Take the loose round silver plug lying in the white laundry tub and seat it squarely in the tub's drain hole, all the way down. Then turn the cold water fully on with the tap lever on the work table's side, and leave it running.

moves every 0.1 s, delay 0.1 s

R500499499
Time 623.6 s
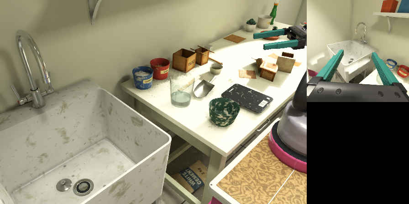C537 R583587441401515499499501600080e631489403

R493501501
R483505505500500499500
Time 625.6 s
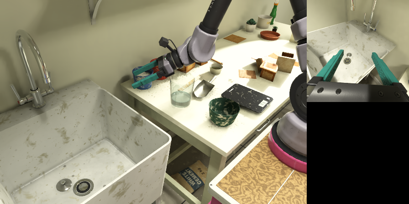C537 R474627442413550500500501600080e566506432

R444525473500502492500
R446528474500502492500
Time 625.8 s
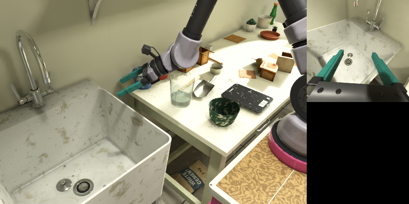C537 R462632436416554501501501600080e555510429

R447532476501501492500
R449536478501501492500
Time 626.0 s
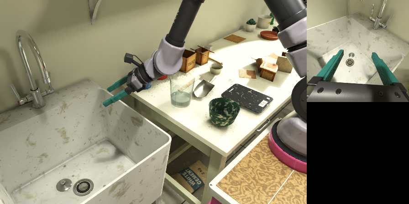C537 R450640431419559501502500600080e544514425

R452541480500502492500
R455544482500502492500e447535473
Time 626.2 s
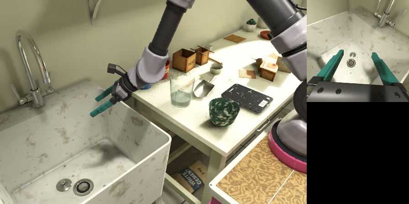C537 R440649427423564502503501600080e533521422

R458548484500502493500e447538465
R460551486501502493500e448543463
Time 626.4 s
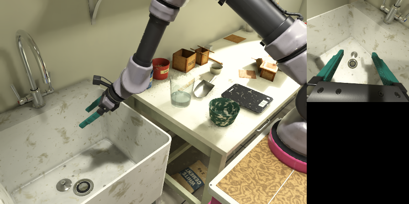C537 R430659424427568503504501600080e521529415

R465555490501502494500e455549469
R469556493500501495500e461553475
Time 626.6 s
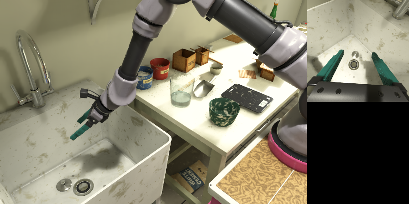C537 R422671421430571504505500600080e512540409

R472559496500501497500e468558484
R475561498501501498500
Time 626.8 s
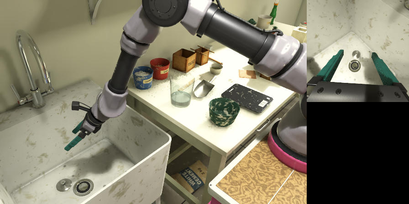C537 R416683420432573503506500600080e505552405

R480561501501502499500e478563488
R482558501e483562490
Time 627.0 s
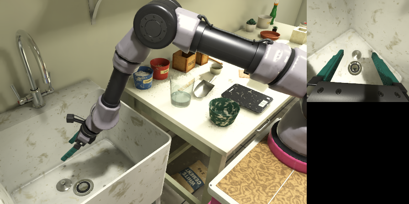C537 R411697420433574504507500600080e500565403

R484554501500501500500e490559496
R487549502
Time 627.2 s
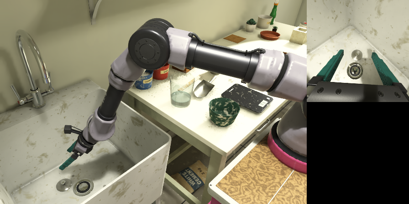C537 R407709420434575505507500600080e497578402

R488544502
R489542503
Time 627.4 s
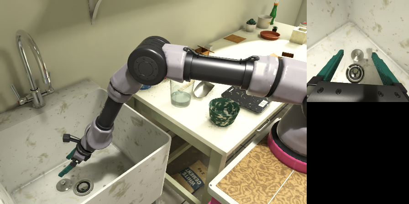C537 R404719420434575505507500600080e497590403

R491536503
R493528502
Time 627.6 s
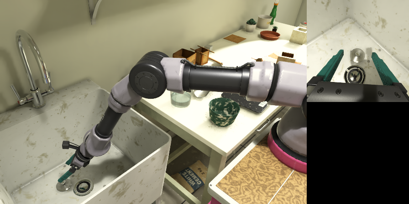C537 R402727420434575505507500600080e498600403

R495516502
hold
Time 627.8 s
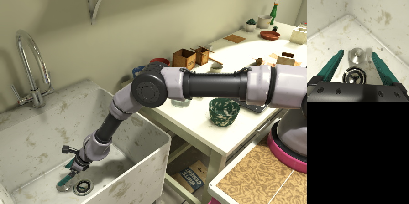C537 R401732421434575505507500600080e499606404

hold
hold
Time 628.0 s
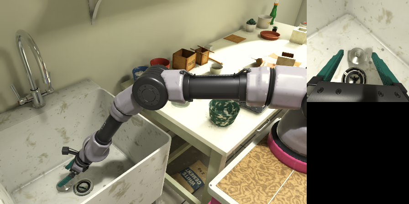C537 R401732421433575505507500600080e499606404

R501499500
hold
R501498499
hold
